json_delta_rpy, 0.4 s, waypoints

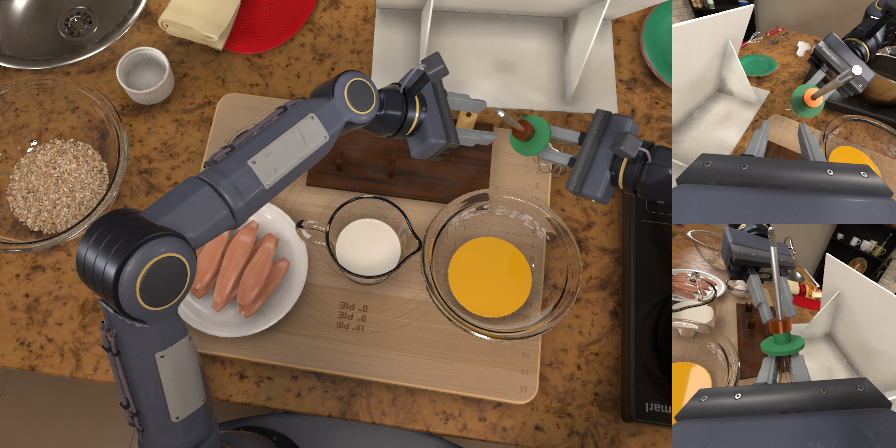R 568 -191 1083, 39 81 -43, 90 -23 37, 17. L 578 -114 1094, 27 -82 -51, -94 -33 2, 40. Base. Camera 119 3 1914, 33 7 -94, 14 -99 -2

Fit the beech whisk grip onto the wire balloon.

{"right": {"position": {"x": -0.2, "y": 0.0, "z": 0.5}, "rotation": {"roll": 0.1, "pitch": 0.0, "yaw": 0.1}, "grip": 0.00}, "left": {"position": {"x": 42.3, "y": 5.5, "z": -17.1}, "rotation": {"roll": 15.1, "pitch": 4.2, "yaw": 1.0}}}
